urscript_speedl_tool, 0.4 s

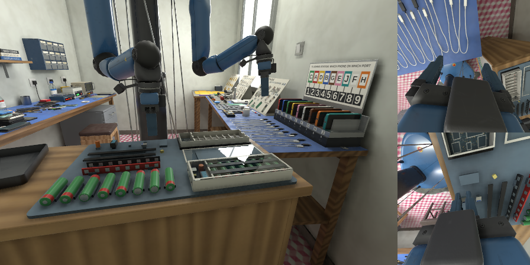R -147 188 552, -1 100 0, 20 0 -98, 13. L 289 94 804, 12 99 -9, -33 -4 -94, 94. Base. Camera 1102, 0 33 94, 100 -1 0

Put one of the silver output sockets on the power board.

speedl(in_tool([0.185, 0.018, -0.024, 0.01, 0.01, 0.00]), a=5) # right
rq_move(255) # right
speedl(in_tool([0.000, 0.000, 0.000, 0.00, 0.00, 0.00]), a=5) # left
rq_move(0) # left
set_base([0.000, 0.000, 0.000])
